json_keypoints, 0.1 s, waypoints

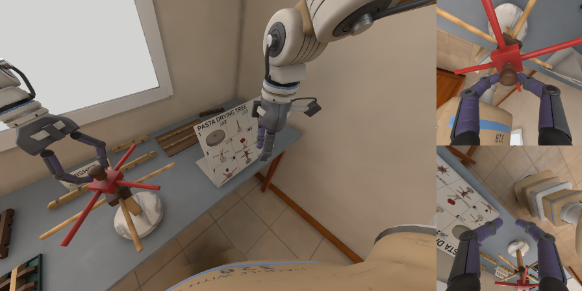R 310 -205 336, 0 0 -100, -92 39 0, 22, tips 0 -20 146, 0 19 147. L 390 208 308, -21 -27 -94, 79 -61 0, 27, tips 0 21 145, 0 -23 146. Base. Camera 97 -24 613, 67 -21 -71, -29 -96 0
{"right": {"points": [310.0, -204.3, 456.0, 329.3, -212.8, 336.0, 290.7, -196.4, 336.0], "thumb": [0.0, -19.6, 146.0], "index": [0.0, 18.9, 146.7]}, "left": {"points": [415.0, 240.9, 420.5, 408.8, 193.8, 307.8, 371.5, 222.4, 307.7], "thumb": [0.0, 20.7, 145.4], "index": [0.0, -22.9, 145.9]}, "base": [0.0, 0.0, 0.000]}

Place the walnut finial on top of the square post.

{"right": {"points": [309.9, -205.6, 455.8, 330.0, -213.3, 335.8, 290.8, -196.6, 335.8], "thumb": [0.0, -20.0, 146.0], "index": [0.0, 19.0, 146.6]}, "left": {"points": [414.2, 240.7, 414.6, 402.5, 198.0, 301.9, 376.5, 217.9, 301.8], "thumb": [0.0, 2.0, 138.2], "index": [0.0, 4.4, 134.7]}, "base": [-0.1, 0.1, 0.000]}
